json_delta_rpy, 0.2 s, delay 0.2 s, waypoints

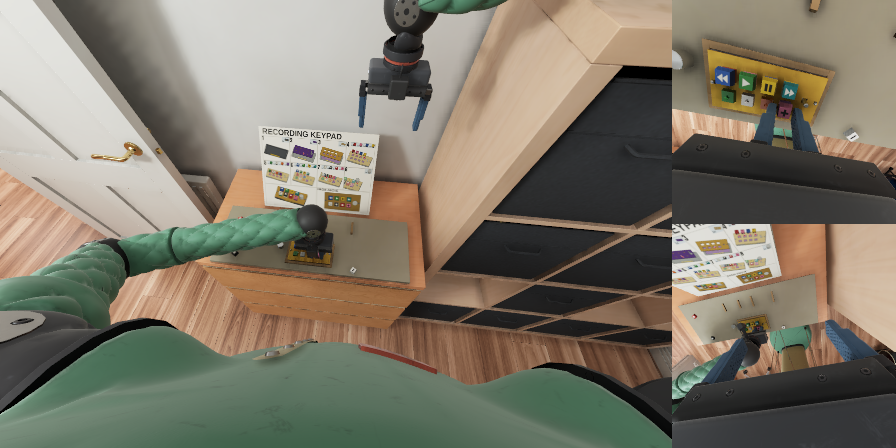R 637 -61 460, 0 0 -100, 0 -100 0, 110. L 489 109 50, 1 0 -100, -3 -100 0, 22. Camera 133 8 804, 54 5 -84, 10 -100 0

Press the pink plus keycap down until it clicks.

{"right": {"position": {"x": -0.1, "y": -0.1, "z": 0.1}, "rotation": {"roll": 0.0, "pitch": -0.1, "yaw": 0.0}}, "left": {"position": {"x": 0.0, "y": 0.0, "z": 7.5}, "rotation": {"roll": 0.0, "pitch": 0.5, "yaw": 0.0}, "grip": 0.21}}
